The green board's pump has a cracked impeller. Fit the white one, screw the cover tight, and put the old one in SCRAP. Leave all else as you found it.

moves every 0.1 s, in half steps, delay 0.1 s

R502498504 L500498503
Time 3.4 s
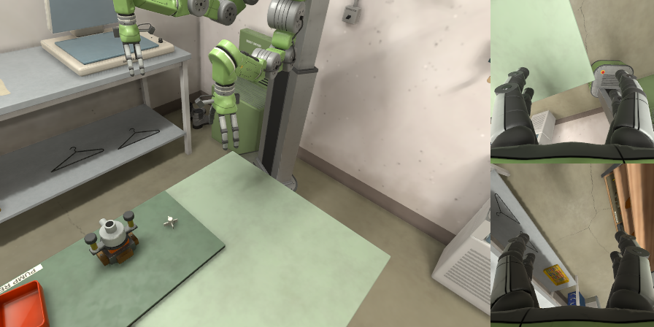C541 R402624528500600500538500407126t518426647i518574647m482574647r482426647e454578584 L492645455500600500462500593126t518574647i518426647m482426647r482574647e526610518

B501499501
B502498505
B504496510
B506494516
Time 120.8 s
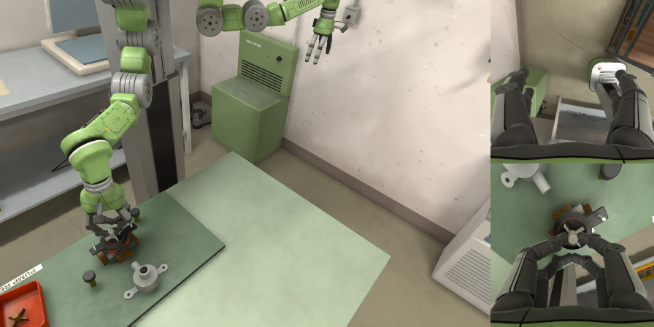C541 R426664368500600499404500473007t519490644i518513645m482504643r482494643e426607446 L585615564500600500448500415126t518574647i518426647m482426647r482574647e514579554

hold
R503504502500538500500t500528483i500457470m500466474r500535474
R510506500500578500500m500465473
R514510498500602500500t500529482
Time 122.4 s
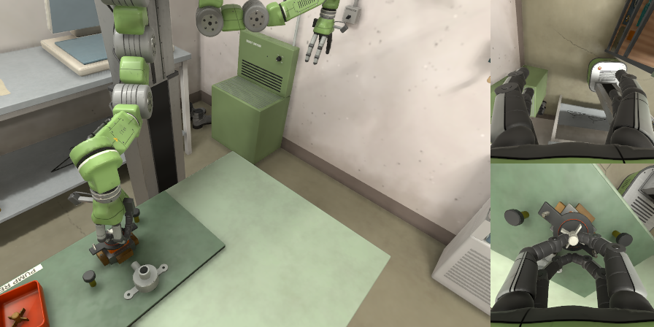C541 R432665364499600500504500600007t518491644i518513645m482504643r482495643e427613440 L585615564500600500448500415126t518574647i518426647m482426647r482574647e514579554

hold
hold
hold
R499498502t500522488i500465479m500472481r500528482
R499500502t500508497i500487495m500489495r500511495
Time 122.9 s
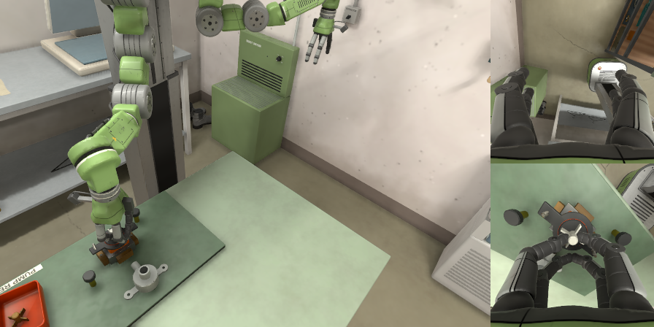C541 R432664364500600500504500600007t518490644i518513646m482504643r482495643e427613440 L585615564500600500448500415126t518574647i518426647m482426647r482574647e514579554

Rt500499500i500500501m500500501r500500501
Rt500499500i500501500m500501500r500499500
Rt500499499i500501499m500501499r500499499
Rt500499499i500502499m500501499r500499499
Rt500494500i500506500m500507500r500493500
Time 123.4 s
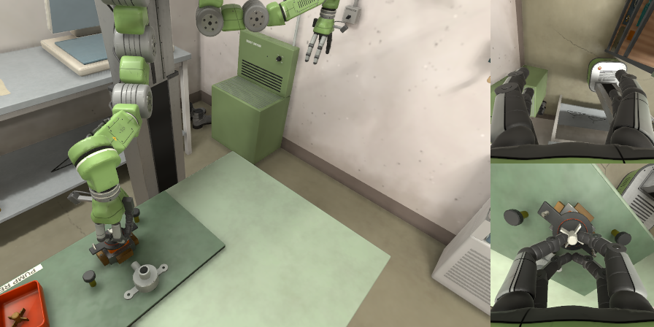C541 R432664364500600500504500600012t518487645i518515646m482506644r482492644e427613440 L585615564500600500448500415126t518574647i518426647m482426647r482574647e514579554

Rt500485501i500513500m500517502r500485502
R499498502t501479502i500519501m500523503r500479503
R499494502t500480501i500519500m500524502r500477502
R499484502t500482501i500518500m500524501r500478501
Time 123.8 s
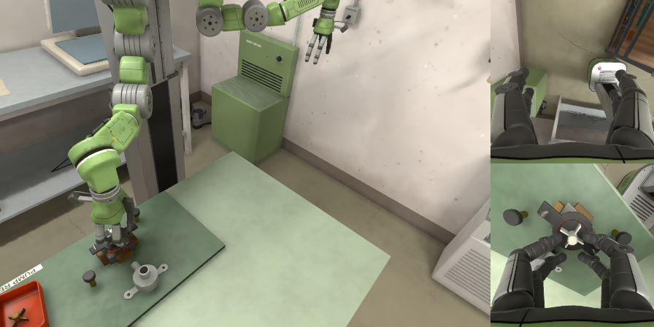C541 R432664364500600500504500600045t518469646i518530647m482523646r482475646e427613440 L585615564500600500448500415126t518574647i518426647m482426647r482574647e514579554

R499478502t500483500i500517500m500529500r500479500
R500470497500494500500t500483500i500517500m500535498r500480500
R506468495500484500500t500490500m500534497
R521474478500470500500m500516498
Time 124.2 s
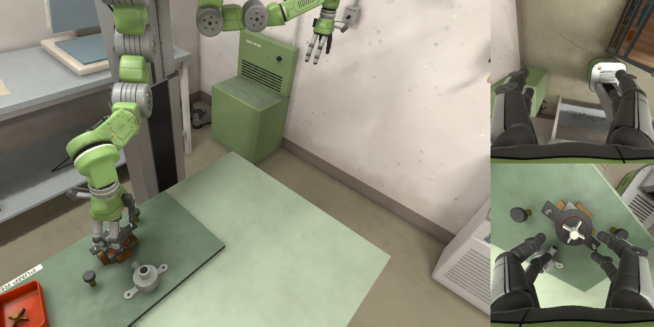C541 R432659363500600500501500600088t518447647i518551647m482555646r482450647e428610439 L585615564500600500448500415126t518574647i518426647m482426647r482574647e514579554

R536484459500454500500m500497501
R549494444500436500500m500490502
R554504440500426500500
R551508445498428499500
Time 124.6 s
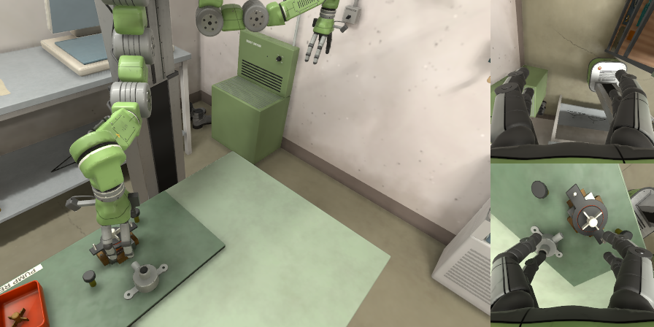C541 R440657354500600500465500594093t518446647i518554646m482558646r482446647e431606428 L585615564500600500448500415126t518574647i518426647m482426647r482574647e514579554

R543512452498438499500
R534514463498454499500
R528516471498468499500
R518518481498480499500
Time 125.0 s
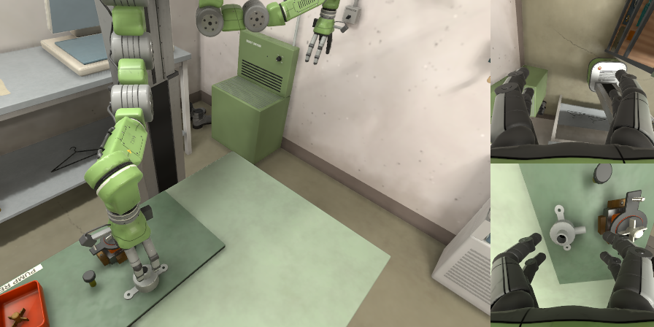C541 R449660345500600501431499573093t518446647i518554646m482555646r482446647e435603419 L585615564500600500448500415126t518574647i518426647m482426647r482574647e514579554

R510516490498488499500
R502514497
R500512500
R499508502
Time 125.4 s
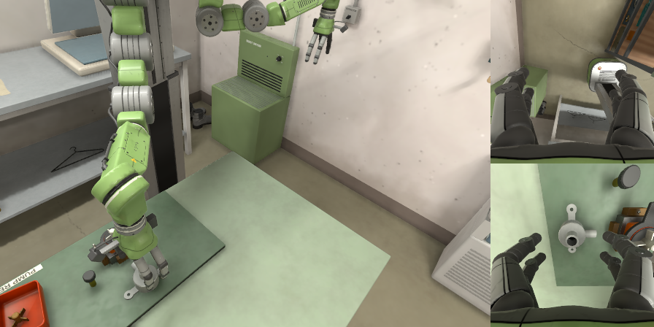C541 R451663342500600500426500567093t518446647i518554646m482555646r482446647e436603418 L585615564500600500448500415126t518574647i518426647m482426647r482574647e514579554

R499504502
hold
hold
hold
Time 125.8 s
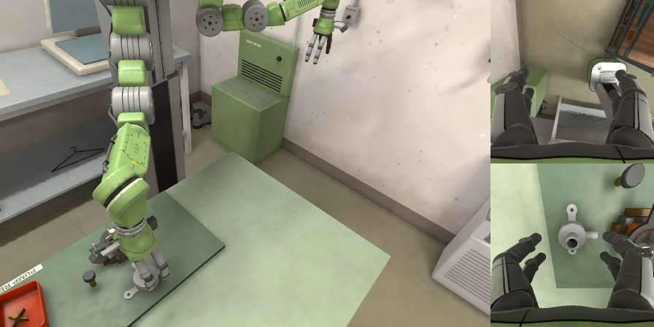C541 R452664342500600500426500567093t518446647i518554646m482555646r482446647e436603418 L585615564500600500448500415126t518574647i518426647m482426647r482574647e514579554

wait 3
R499498504
hold
R499498502
hold
R499502502t500501500i500497500m500496500r500503500
R499512502t500507500i500491500m500491500r500508500
